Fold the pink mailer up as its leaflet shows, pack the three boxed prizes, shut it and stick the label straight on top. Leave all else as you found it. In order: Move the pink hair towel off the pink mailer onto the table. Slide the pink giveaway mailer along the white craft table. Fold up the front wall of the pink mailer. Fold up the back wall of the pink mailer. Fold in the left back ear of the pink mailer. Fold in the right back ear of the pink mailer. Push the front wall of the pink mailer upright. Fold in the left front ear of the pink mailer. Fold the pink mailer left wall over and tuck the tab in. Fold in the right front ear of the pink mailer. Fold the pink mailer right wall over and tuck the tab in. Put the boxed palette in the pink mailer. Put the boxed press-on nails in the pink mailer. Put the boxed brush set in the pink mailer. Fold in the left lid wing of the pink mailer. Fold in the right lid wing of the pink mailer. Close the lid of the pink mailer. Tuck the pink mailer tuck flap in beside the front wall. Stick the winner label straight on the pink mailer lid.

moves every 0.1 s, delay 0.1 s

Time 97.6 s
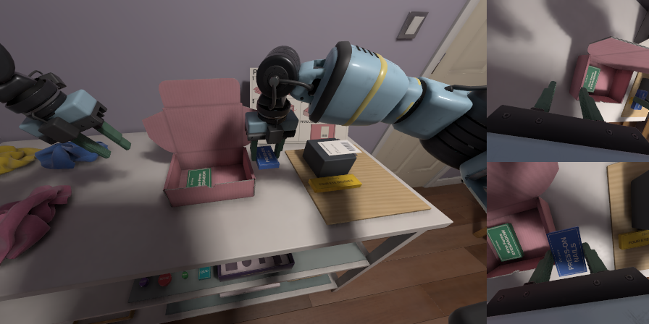C540 R511573338498599513599500516054e584531303 L426558328525592529594470518045e374532250 E491540

R443514503
R463535504
R485553506
R498554506
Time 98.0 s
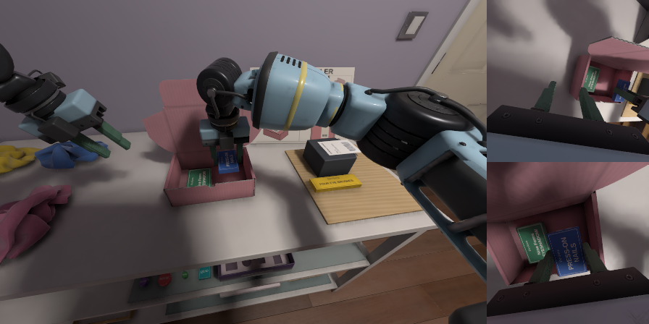C540 R488580339499599513599499516054e561534305 L426558328525592529594469518045e374532250 E491540

R500543504501500501515
R500523502
R500508501500500500500
hold
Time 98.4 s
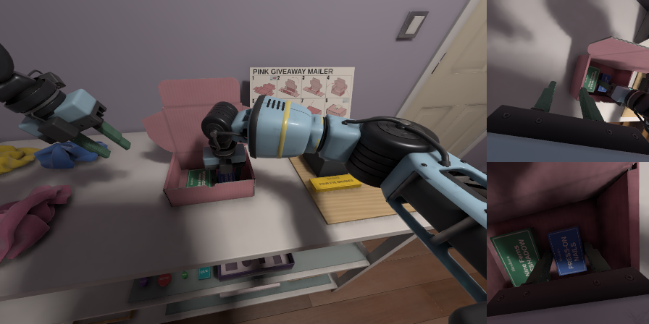C540 R486599340498599514599500516068e561543306 L426558328525592529594469518045e374532249 E491540

hold
hold
R501480498
R501459495
